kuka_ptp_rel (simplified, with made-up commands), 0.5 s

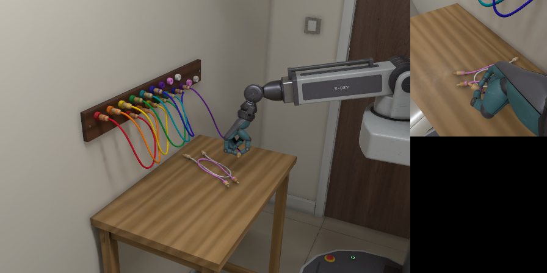R joints -16 80 15 17 -64 4, 528 223 83, -43 21 -88, 89 27 -37, 0, tips 19 36 105, 19 58 103, 7 33 70, -8 29 64, -17 31 56. Torso joints 703. Base. Camera 97 1530 784, 36 -83 -42, -91 -40 1

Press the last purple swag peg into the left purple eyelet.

PTP_REL {A1 -5.49, A2 6.43, A3 -2.5, A4 -18.35, A5 -1.61, A6 44.93}
GRIP(0.2)
